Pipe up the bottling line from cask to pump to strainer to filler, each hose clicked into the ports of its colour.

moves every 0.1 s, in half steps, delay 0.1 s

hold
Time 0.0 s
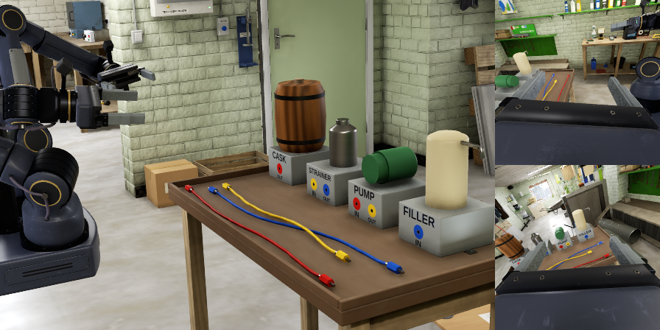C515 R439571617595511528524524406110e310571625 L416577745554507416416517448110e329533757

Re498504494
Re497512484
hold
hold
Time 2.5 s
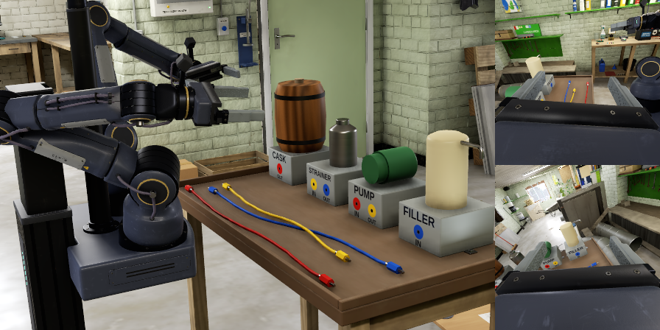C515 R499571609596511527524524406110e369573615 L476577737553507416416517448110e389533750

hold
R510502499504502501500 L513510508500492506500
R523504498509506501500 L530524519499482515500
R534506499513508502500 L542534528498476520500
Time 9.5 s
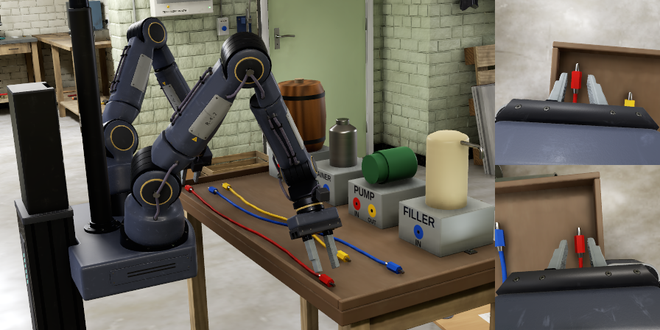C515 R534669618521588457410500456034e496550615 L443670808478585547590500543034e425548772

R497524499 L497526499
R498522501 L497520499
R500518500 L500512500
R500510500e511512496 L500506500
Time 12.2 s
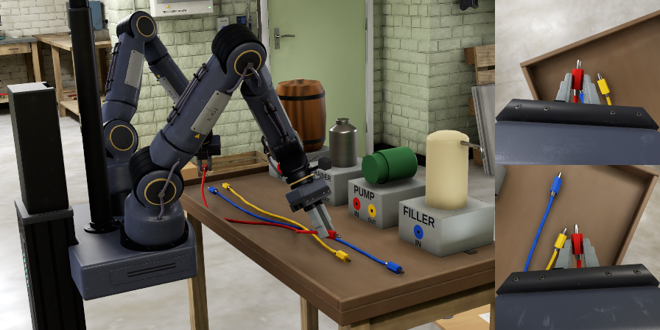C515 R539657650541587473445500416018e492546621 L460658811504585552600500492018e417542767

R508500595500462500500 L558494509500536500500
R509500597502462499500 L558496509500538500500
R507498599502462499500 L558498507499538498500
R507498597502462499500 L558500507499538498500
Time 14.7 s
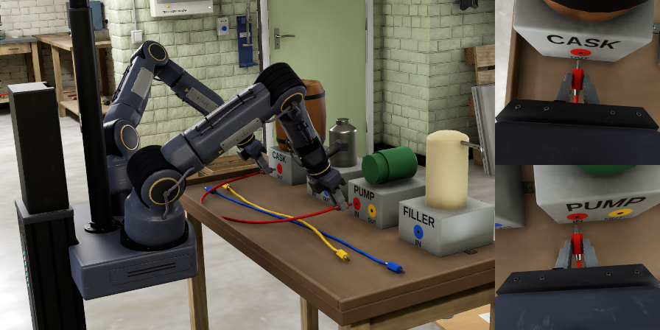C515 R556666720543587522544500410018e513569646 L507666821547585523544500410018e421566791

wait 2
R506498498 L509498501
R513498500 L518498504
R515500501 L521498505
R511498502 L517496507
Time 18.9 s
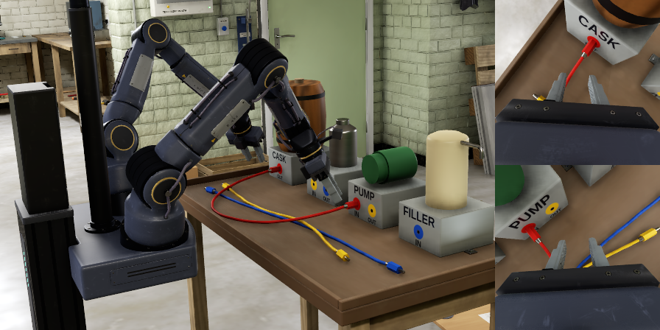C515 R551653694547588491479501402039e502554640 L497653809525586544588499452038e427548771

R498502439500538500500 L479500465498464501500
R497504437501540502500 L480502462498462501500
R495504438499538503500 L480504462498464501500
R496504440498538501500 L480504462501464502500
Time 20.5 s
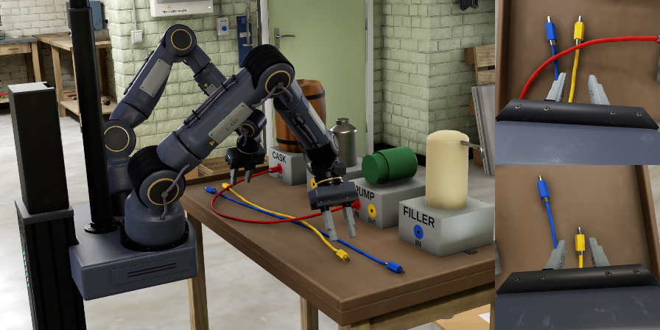C515 R548664654516588455406500466039e506558634 L485664786479588543590500544038e446553763

hold
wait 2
L500500500
R498498501 L499500503
hold
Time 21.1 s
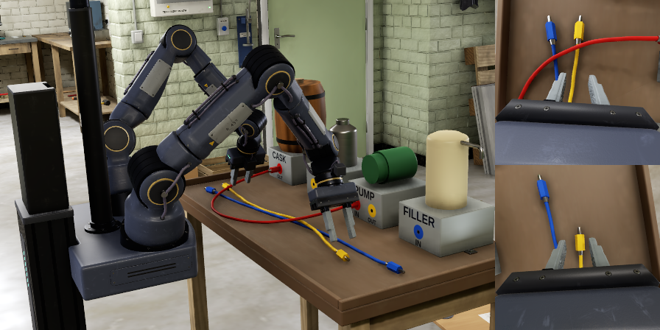C515 R548664654516588455406500466039e506558634 L485664786479588543590500543038e446553763

hold
L499498498
hold
R497510497500502500495
R493528492500504500500
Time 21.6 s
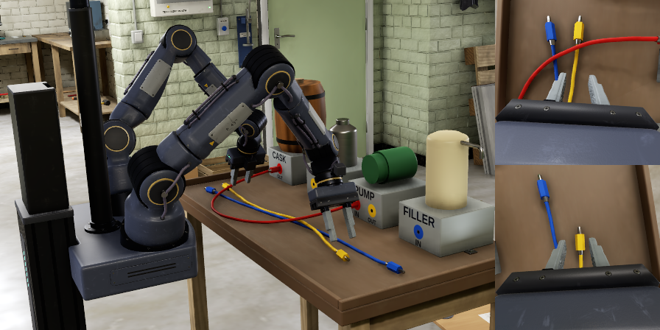C515 R548665654516588455406500466039e506558635 L485664786479588543590500543038e446553763

R495540491500504500500
R496540495
R497534497
R497522499
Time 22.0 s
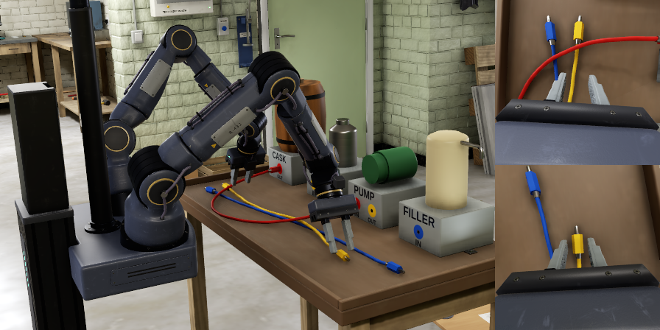C515 R547674653515588455405500468034e509563636 L485664786479588543590500543038e446553763

R498512501
hold
hold
R500500500500500500466
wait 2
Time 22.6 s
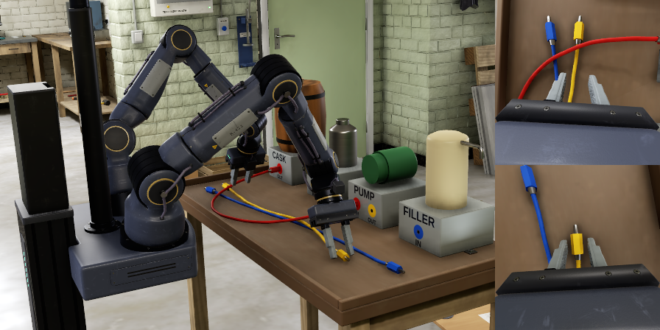C515 R547675653515588454405500468034e510564637 L485664786479588543590500543038e446553763

hold
hold
hold
hold
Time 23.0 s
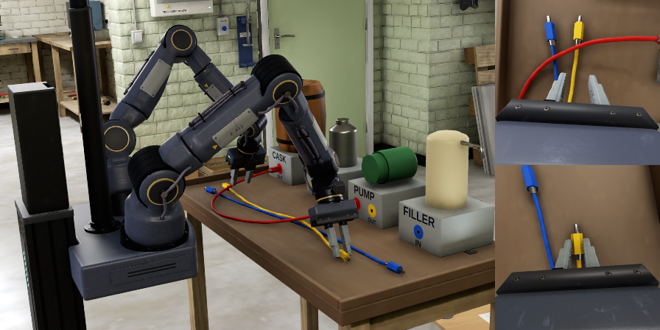C515 R548675653515588455405500468018e510564637 L485664786479588543590500543038e446553763

hold
R508486474
R520472448
R535470424
R539480412
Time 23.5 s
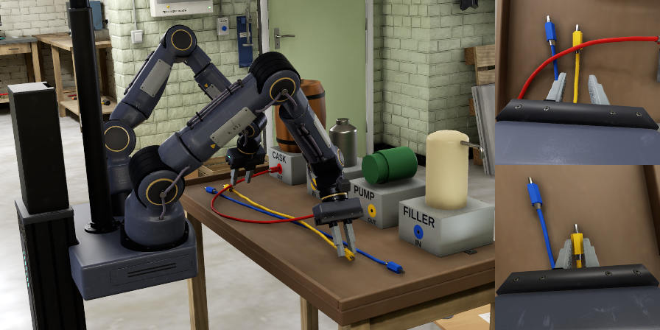C515 R552671644515588455405500468018e508561631 L485664786479588543590500543038e446553763

R538488415
R532494429
R519496457
hold
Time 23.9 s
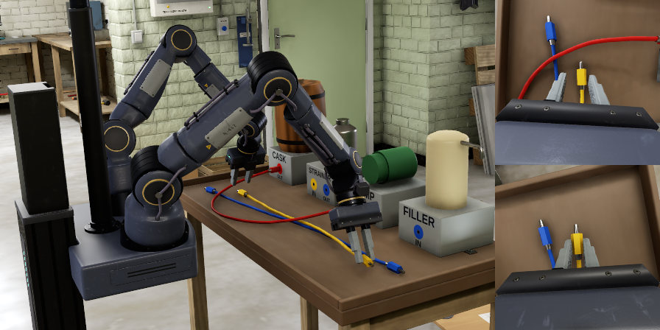C515 R559669629515588455405500468018e507560623 L485664786479588543590500543038e446553763

hold
hold
hold
L510510503500490500496
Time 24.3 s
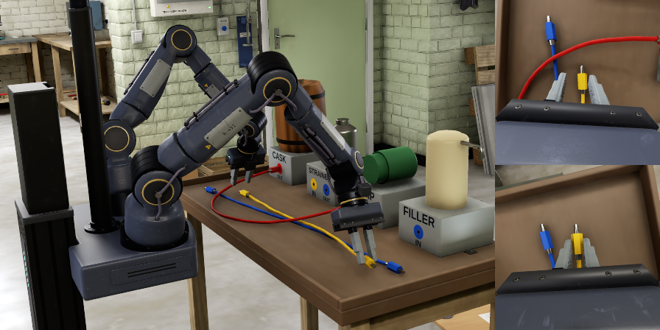C515 R559669629515588455405500468018e507560623 L485664786479588543590500543038e446553763

L521522505500482500500
L517538505500484500500
L507546502500490500500
L498538501
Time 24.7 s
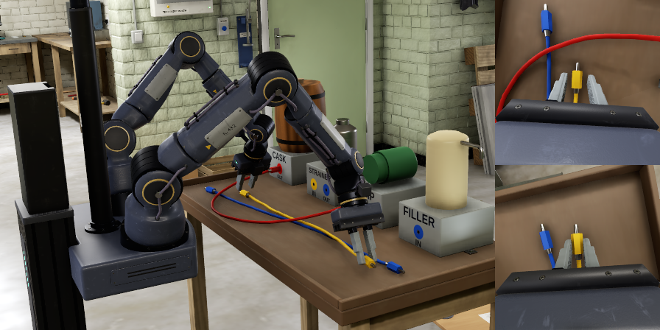C515 R559669629515588455405500468018e507560623 L488673787474588541585500553034e453560764

L497524499
L497510499
hold
L498500501
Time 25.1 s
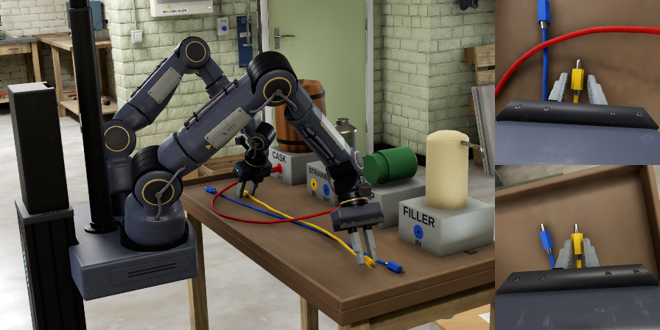C515 R559669629515588455405500468018e507560623 L488675787475588541585500553034e454561764

L498500501500498500466
hold
L498500501500500500500
hold
hold
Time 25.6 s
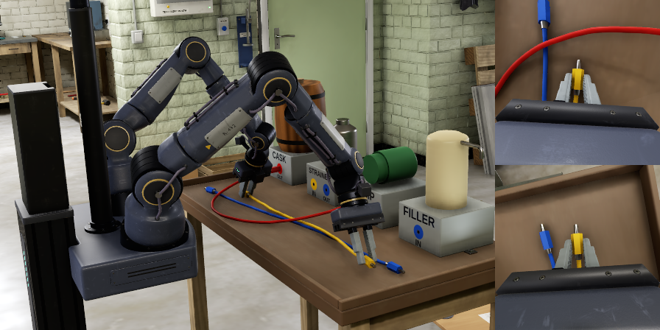C515 R559669629515588455405500468018e507560623 L488675787474588541585500553018e455562764

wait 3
R499480504500490500500 L502482499500506500500
R501464510500478500500 L508466497500514500500
R500456525502470499500 L513462493500524500500
R499458539500466500500 L518468491500532500500
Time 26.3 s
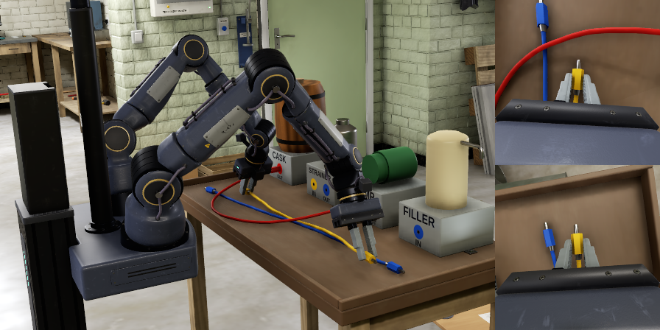C515 R559665631520588456409500459018e504556622 L489671787477588542588500547018e452558763

R497464552500462500500 L524472489500538500500
R495476557500462500500 L526476484499538498500
R494484561500462500500 L528482482499538498500
R495490563502464499500 L528486482500536500500
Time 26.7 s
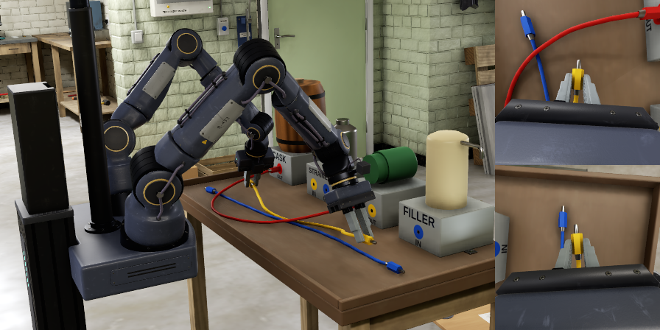C515 R559658643532588464426500433018e500553623 L495665784491588547598500519018e449554762

R493494564502464499500 L531490479500536500500
R491496565502462499500e503502508 L532492476500538500500
R491498565500462500500 L531496479499538498500
R493498564500462500500 L529496479499536498500
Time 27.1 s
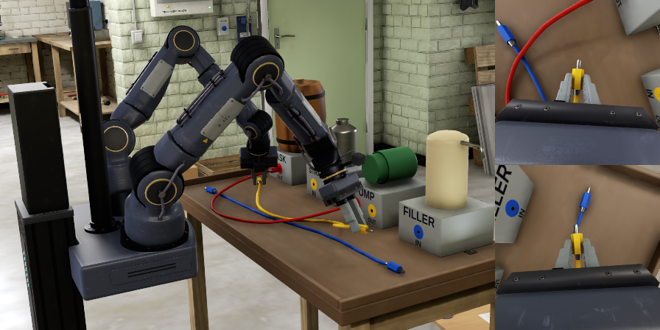C515 R558658655540588473444500417018e500552625 L501663780502588548600500494018e448553760

R493498564500464500500 L528498477500536500500
R491498565502462499500 L530498477500538500500
R491500565502462499500 L530500477500536500500
R489500565502462499500 L531498479499536498500
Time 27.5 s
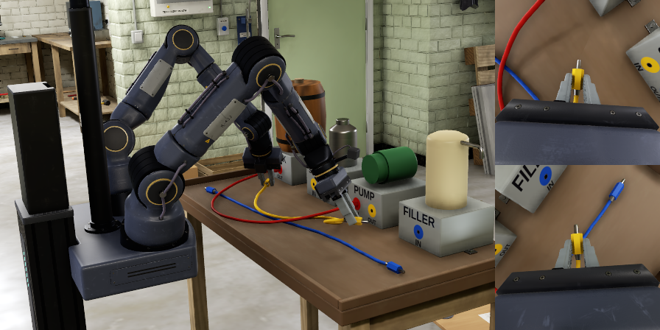C515 R556657669546588485469500405018e501553628 L508663775515588546595500467018e448553760

R490500563500464500500 L533500478499536498500
R491498565500462500500 L533500480500538500500
R493500566500462500500 L534500482500536500500
R495504565502462499500 L535500484499536498500
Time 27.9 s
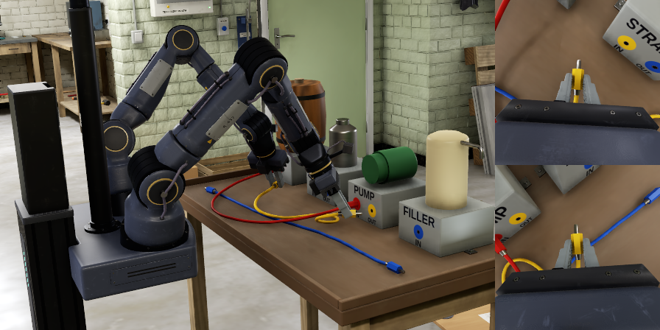C515 R555658683548588498496500400018e503554631 L515664771527588540582500443018e449554761

R499506564502464499500 L533502486499536498500
R505510562500464500500 L533504493500538500500
R517518553500462500500 L534506501500538500500
R526526544503464501500 L534506507500536500500
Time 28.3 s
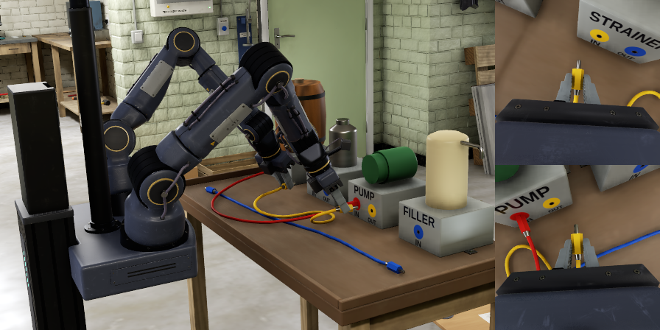C515 R556660697547588511523500403018e507559634 L523664769537588531564500423018e449557765

R532528531502468499500 L531506510500532500500
R534524524502474499500 L529504511499530498500
R527516516500484500500 L524504508499518498500
R518508509 L517502507
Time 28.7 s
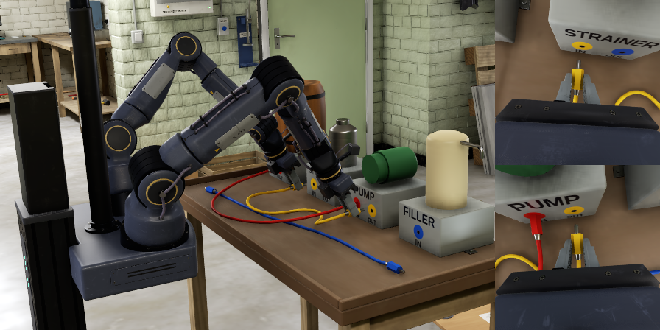C515 R563666703543588521543501410018e512566634 L530666771543588521544500410018e449561770

R510502503 L510500503
hold
hold
hold
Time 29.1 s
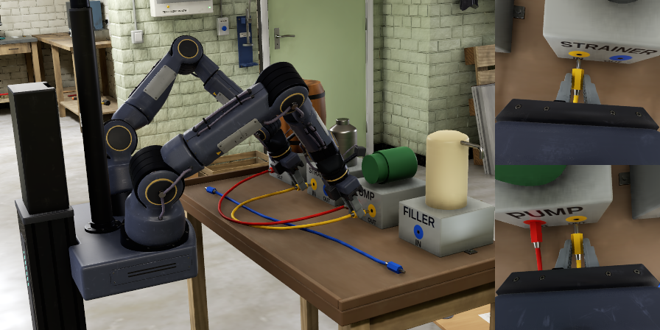C515 R565666704543588522544500410018e513568634 L532666772543588521544500410018e450562770

hold
R505498502 L501498502
R510498505 L505498502
R513500506 L508500504
R515498505 L508498504
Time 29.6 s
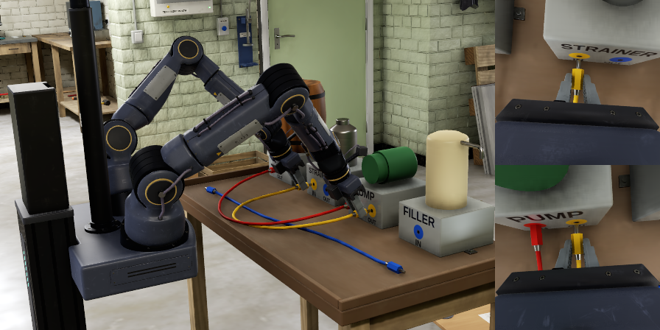C515 R567667705543588521544500410018e514569635 L533667772543588521544500410018e450562771

R518498509 L508498506
R524498513 L510498505
R531498515 L518500509
R533498516 L525500512
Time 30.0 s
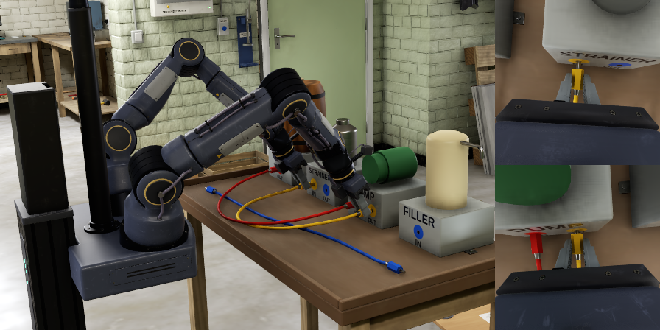C515 R569666706542589520544500410018e515572636 L535666773543588521544500410018e451565771

R538498518 L531498515
R541500520 L533498516
R536500519 L536500517
L536500517
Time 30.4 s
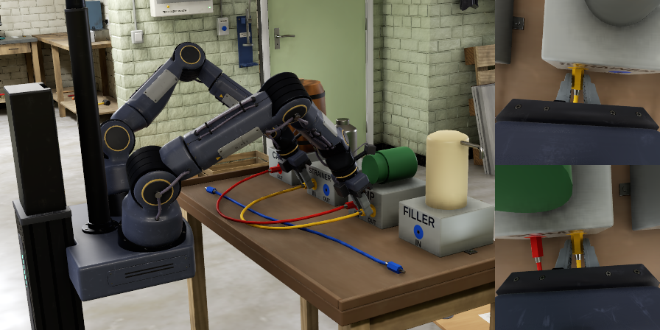C515 R570666707540589519544500410018e516574637 L538666774541589521544500410018e453568773

L536500517
hold
hold
R519500512 L520500510
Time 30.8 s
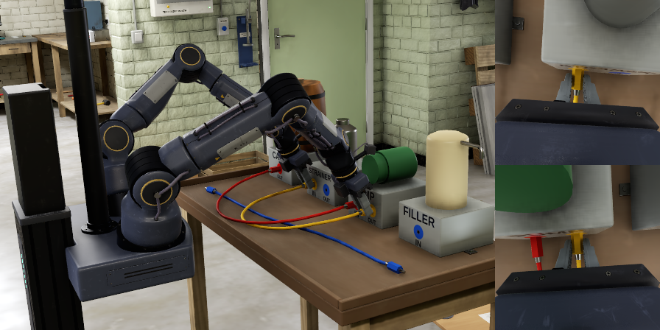C515 R570666707540589519544500410018e517574637 L538666775540589520544501410018e453569773

R506500504 L506498504
R498498501 L498498501
R496498499 L495498498
R496498499 L495498498
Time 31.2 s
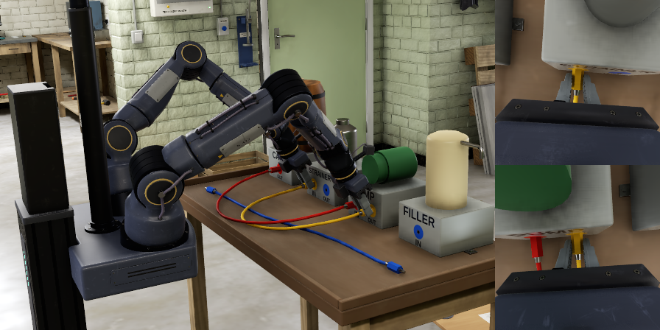C515 R571667707542588521544500410018e516571636 L538667775543588521544500410018e452566772

R496498499
hold
hold
R494498500500500500516 L495498498500500500516
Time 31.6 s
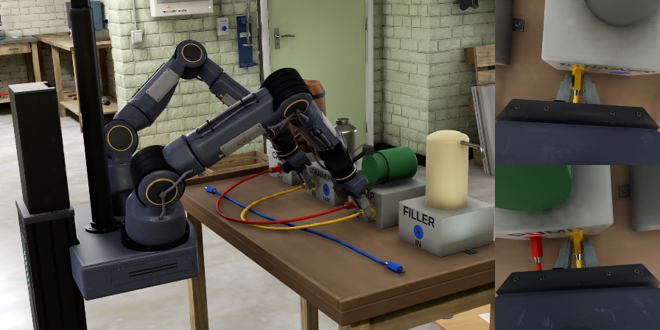C515 R571667707543588521544500410018e515571636 L538667775543588521544500410018e452565772

R493498498
hold
hold
R497496499
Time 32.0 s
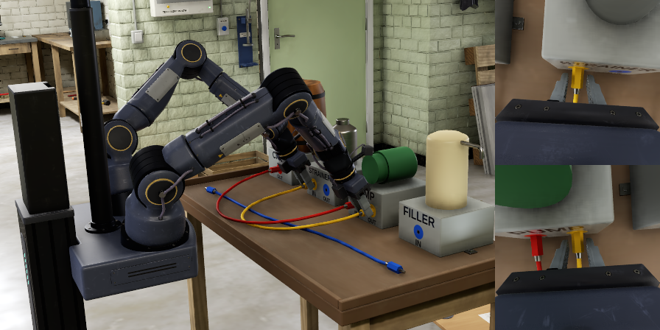C515 R570666706543588521544500410034e515571636 L537666774543588521544500410034e451565772

hold
R492488494 L490486495
R475468488 L470462487500498500500
R464452477500508500500 L454448484502488499500
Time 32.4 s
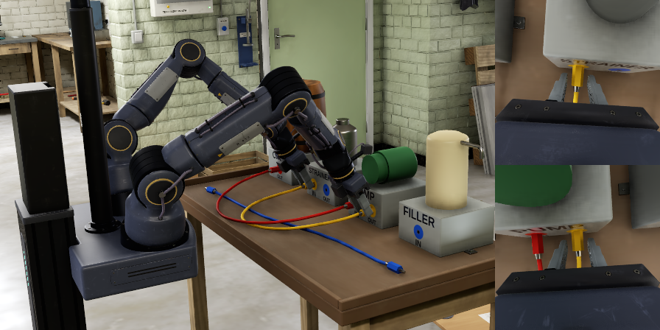C515 R568664705543588521544500410034e513568634 L534663773543588521544500410034e449562771

R467450467500520500500 L450452490500474500503
R477460457500530500503 L447462500500464500500
R483468447500534500500 L442470510500460500500
R491476439500536500500 L438478516501460502500
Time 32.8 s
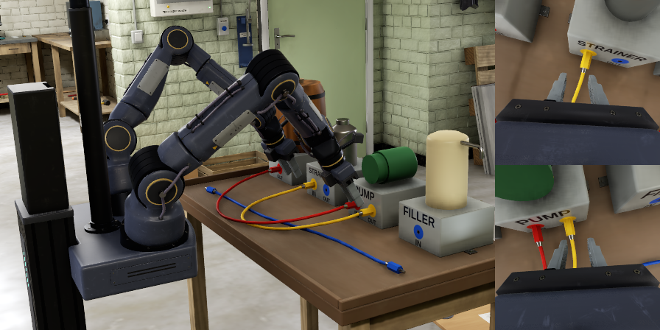C515 R562655697546588513526501403037e506558631 L523655773537588531564500423037e442552766

R498484435500536500500 L437484520501460502500
R507492434498534501500 L438492524500460500500
R510496433498534501500 L439496526500462500500
R512500432500536500500 L436500529500460500503
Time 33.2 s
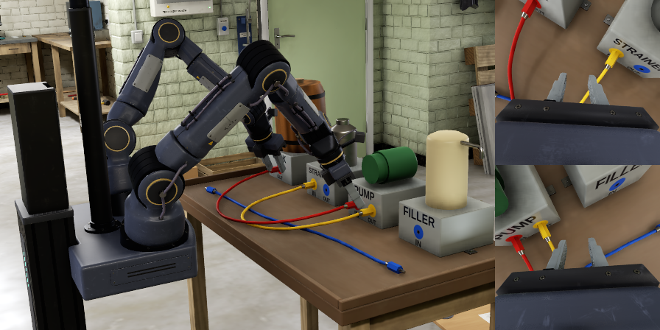C515 R564653683548588500500500400037e503555628 L510653778527588540583500445037e438548763

R513502434500534500503 L437500531500460500500
R515502433500534500500 L437502531500460500500
R513502434500534500500e502504487 L439502532501460502500
R512502432500536500500e504506486 L438504530501460502500
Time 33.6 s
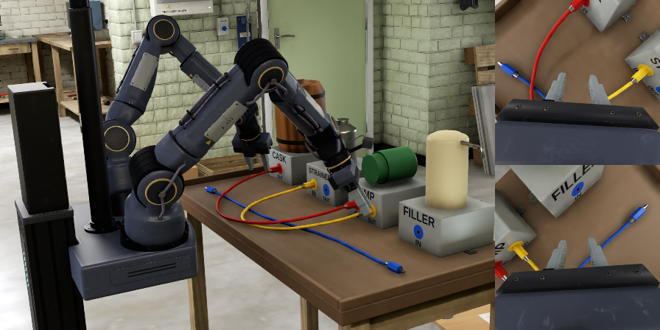C515 R567653668546588488475501403040e502554625 L497653785514588546596500472040e434546763

R514502436500534500500 L438504530500462500500
R513502434497536499500 L437502531500460500500
R513502434497536499500 L436502529500460500500
R512504437500534500500 L440504528500462500500
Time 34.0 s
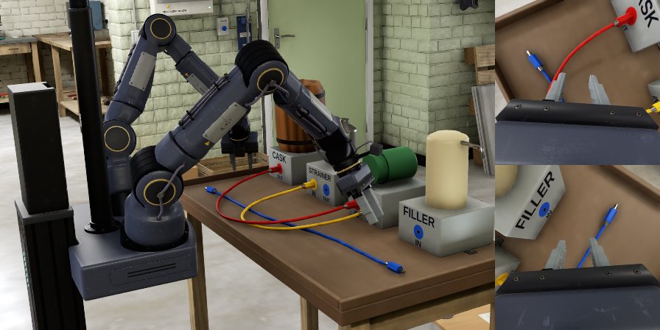C515 R570654655542588476450500413040e502555623 L484654791500588548600500501040e431545763

R513504434500534500500 L440504528500460500500
R511506435500534500500 L438506528500460500500
R510508439500534500500 L439508526500462500500
R510514437500536500500 L437514526501460502500
